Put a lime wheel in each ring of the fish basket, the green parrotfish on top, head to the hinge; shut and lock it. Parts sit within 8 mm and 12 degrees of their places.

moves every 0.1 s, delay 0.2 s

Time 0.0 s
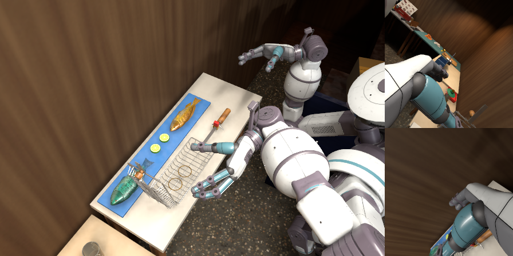C552 R562718501426509434438529573119t521486652i530630654m506630655e625820502 L504699367405530496495500600119t521514652i530370654m506370654e582661293

hold
B499501500
B498505500
B496511500
B493516500
B491521500
B489526500
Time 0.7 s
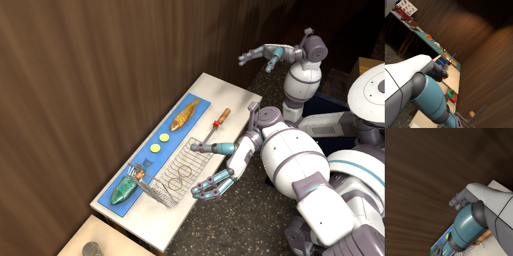C552 R562718500426508434438529573119t521486652i530630654m506630655e624820500 L504699365405530495495500600119t521514652i530370654m506370654e581661291

B487530500
B486533499
B485535499
B484537500
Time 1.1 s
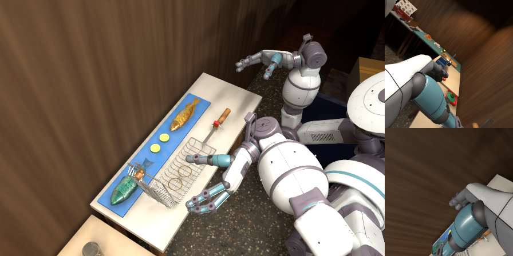C552 R558718489426509434438529573119t521486652i530630654m506630655e621820489 L500699354405530495495500600119t521514652i530370654m506370654e578661281

B483539500
B483539500
B484538499
B485537500
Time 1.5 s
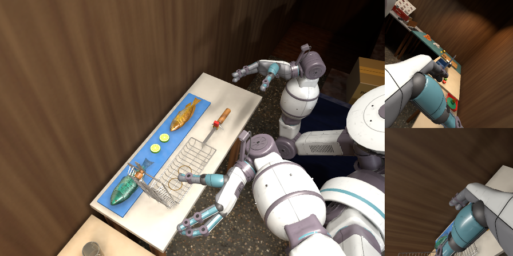C552 R554718473426509434438529573119t521486652i530630654m506630655e616820474 L495699339405530496495500600119t521514652i530370654m506370654e573661265

B485535500
B486532500
B488529500
B490525500
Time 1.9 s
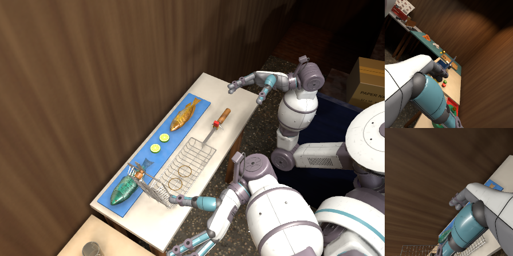C552 R548718457426509434438529573119t521486652i530630654m506630655e611820458 L490699323405530496495500600119t521514652i530370654m506370654e568661249

B491520500
B493515499
B496510500
hold
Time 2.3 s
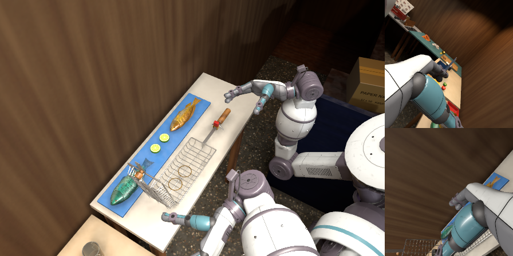C552 R545718446426509434438529573119t521486652i530630654m506630655e608820447 L486700312405530496496500600119t521514652i530370654m506370654e564661238

hold
hold
hold
hold
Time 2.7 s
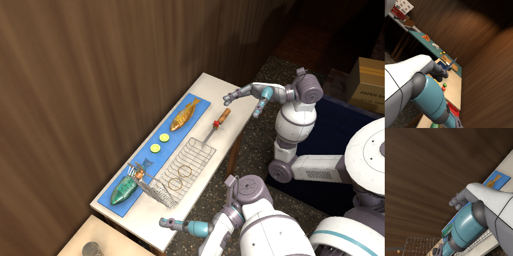C552 R544718443426509434438529573119t521486652i530630654m506630655e607820444 L486699309405530496496500600119t521514652i530370654m506370654e563661236

hold
hold
hold
hold
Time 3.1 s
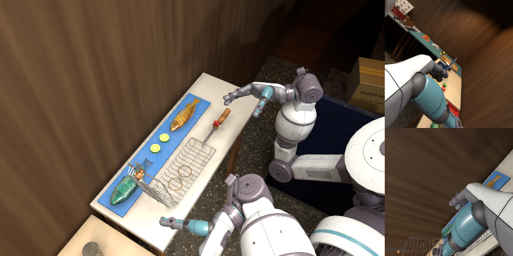C552 R544718444426509434438529573119t521486652i530630654m506630655e607820445 L486699309405530496495500600119t521514652i530370654m506370654e563661236

R500497500 L500497500
R500492499e504493504 L501493499e502491500
R501486499e507487505 L501487499e503484500
R502481500e509482504 L502481499e503478501
R501478500e507479504 L501478500e503476501
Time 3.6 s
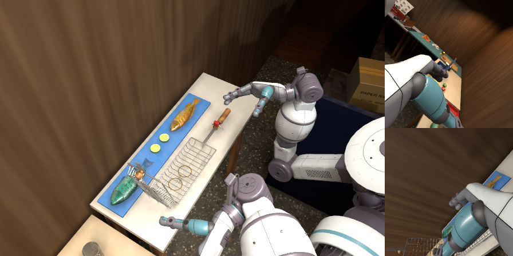C552 R544716444426509434438529573119t521486652i530630654m506630655e607819445 L486698309405530496495500600119t521514652i530370654m506370654e564660236

R500473500e504474506 L500473500e505474501
R500472500e503473506 L499473500e505475500
R500473500e503474505 L500474500e504475500
R500477500e505477502 L501477500e503476501
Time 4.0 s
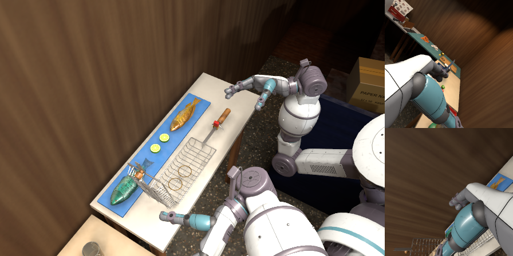C552 R544707444426509434438529573119t521486652i530630654m506630655e609809447 L486689309405530496496500600119t521514652i530370654m506370654e565650236

R500478500e505479501 L501477500500500501500e503476501
R500478500e504478501 L500477500e503477500
R500478500501500501500e504479501 L500478500e502477500
R500478500e504479501 L500478500e502478500
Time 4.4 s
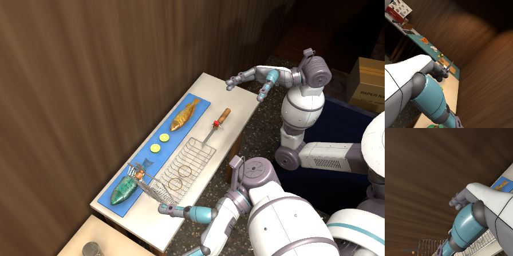C552 R544696443426509434438529573119t521486652i530630654m506630655e611799449 L486678309404529496495500600119t521514652i530370654m506370654e567640236

R500479500e504479501 L500479500e502478500
R500479500e504479501 L500480500e502478500
R500479500e504478502 L500479500e502477500
R501479500e505478501 L500479500e502477500
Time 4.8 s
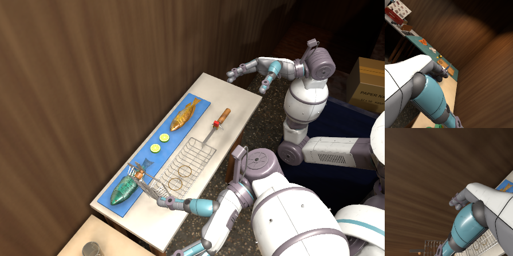C552 R544687443426509434438528573119t521486652i530630654m506630655e612790450 L486669309404529496495500600119t521514652i530370654m506370654e568631237

R501479500e505478501 L500478500501500500500e502477500
R500478500e505478501 L500479500e502476500
R500478500e506478500 L500479500e502476501
R500479500e507478500 L500479500e501475501
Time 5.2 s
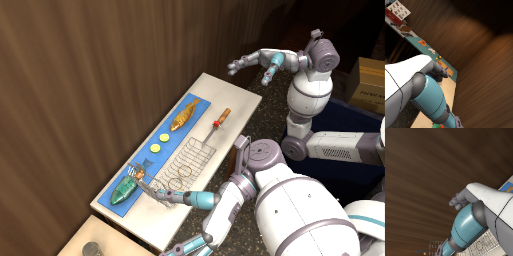C552 R545678443426509434438528573119t521486652i530630654m506630655e614781450 L486660309404529496495499600119t521514652i530370654m506370654e569622237

R500479500e507478500 L500478500e502474501
R500479500e508478499 L500478500e502474501
R500480500e510479499 L500479500e501473502
R500483500e513481497 L500483501e499473503
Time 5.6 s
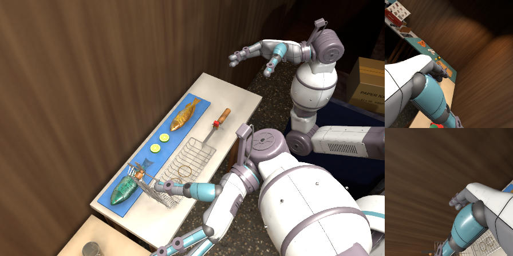C552 R545669443426509434438528573119t521486652i530630654m506630655e616772450 L486652309404529496495499600119t521514652i530370654m506370654e569611237

R499489501499500499500e516485495 L499488501499500499500e496474505
Re514492497 L498495502e496482505
R498501502 L498500502e498492503
hold
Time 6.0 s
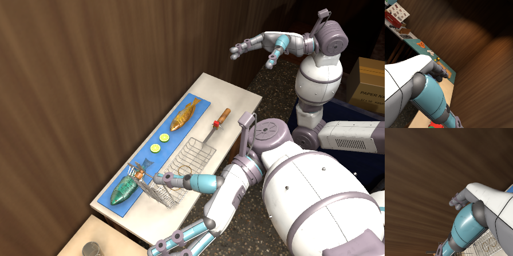C552 R544662443426509434438528573119t521486652i530630654m506630655e621764449 L486644309404529496495499600119t521514652i530370654m506370654e569600239

hold
hold
hold
hold
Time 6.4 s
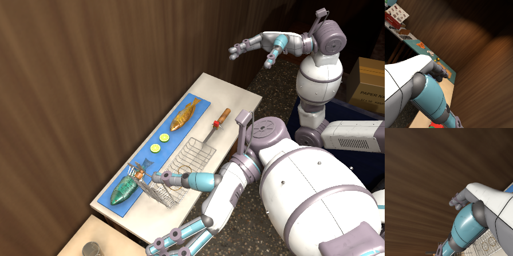C552 R544663444426509434438529573119t521486652i530630654m506630655e624764449 L486645310405530496495500600119t521514652i530370654m506370654e568598240

Ri498500500m500488500
Ri495500500m500458491
Ri493500499m501433464
Ri494500499m503441445
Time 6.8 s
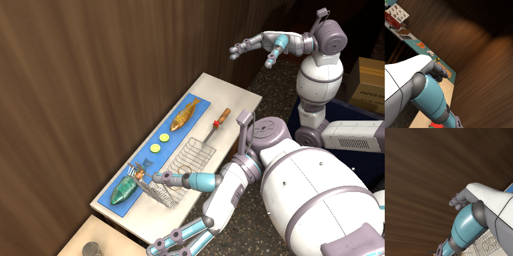C552 R544663444426509434438529573119t521486652i530630654m506628655e624764449 L486644309405530496495500600119t521514652i530370654m506370654e568598240

Rm501468454
Rm500493476
Rm501498490
Rm501499494
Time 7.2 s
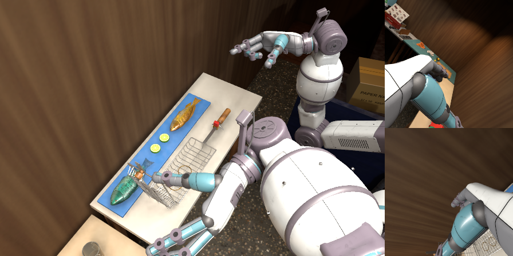C552 R544663444426509434438529573086t521486652i522629653m508556604e623764449 L486644309405530496495500600119t521514652i530370654m506370654e568598240

hold
hold
hold
hold
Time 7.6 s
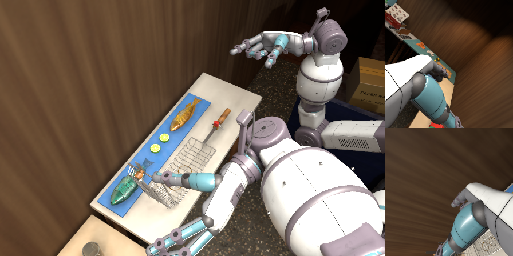C552 R544663444426509434438529573085t521486652i522629653m509555593e623764449 L486644309405530496495500600119t521514652i530370654m506370654e568598240

R498505501500499500500t500503501i499490502e512502508 L498503501500503498500t500498501i500502501m500503500
R495512503499498499500t500506501i500487502e524505516 L495506502500506495500t500494501i500506501m500506500
R492520504498496499500t500509501i500485501e532508518 L493509502500509491500t500491501i500509501m500509500
R490525505498494499500t500510500i500488500e534510516 L492511502499511489500t500490501i500510500m500510500
R487530505499492498500t500510500i500489500e538509518 L492513502499514488500t500490500i500510500m500511500
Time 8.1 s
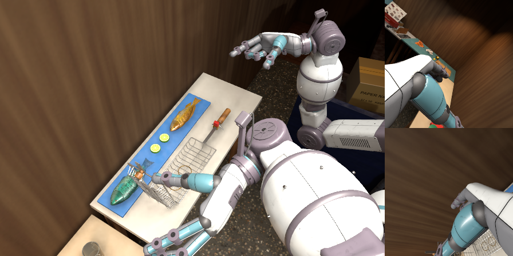C552 R543665444427509433437530572078t522489653i521621654m509554593e628765452 L485646310405533499499500600118t522511653i530373654m506373654e568600238

R486534506499492498500t500510500i500490497e534509512 L491514502500515487500t500489500i500510500m500511500
R485535506499492498500t500511500i501489491e523511502 L490514502500515487500t500489500i500510500m500511500
R484537506500492498500t500511500 L490515503500514487500t500489500i500511500m500511500
R482535506501493498500t500510495i501496492 L489515503500515488500t500489500i500511500m500511500
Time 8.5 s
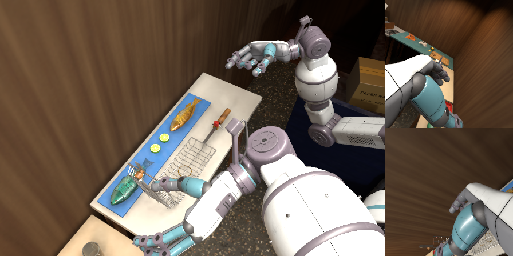C552 R538677446434509426431533565058t522502653i522605654m509554593e642768459 L482652312414548516517499598091t522498653i530387655m506386654e570609227

R482535507502493498500t501511487i501497493 L489514504500515488500t500490500i500504500m500505500
R482534506503494498500t502509493i500498499 L489515504499516489500t500494500i500504500m500502500
R482534506503494497500t500510502i501490495m500500497 L489515505499516489500t500502500i500501500m500501500
R481534506504495497500t500499501i500500499m499500500 L489516506500517490500t500501500i500504500m500504500
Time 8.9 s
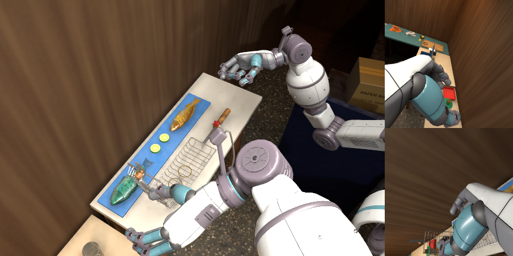C552 R532692448443512419426534557039t522516648i523596643m509554593e646772457 L478659314429563532537494593065t522485653i530399655m506399654e570620218

R480533507505495497500t500501494i500502500m500500501 L488515506501517491500t500498500i500502500m500501500
R480533506507495498500t500504495i500499501m500500499 L488516507500517492500t501486498i500508499m500504499
R479532506508496498500t499497497i500502499m500500501 L488516507500517492500t500499500i500501500m500501500
R479532507509497497500t500498497i500502500 L488517508501518493500t500499500i500501500
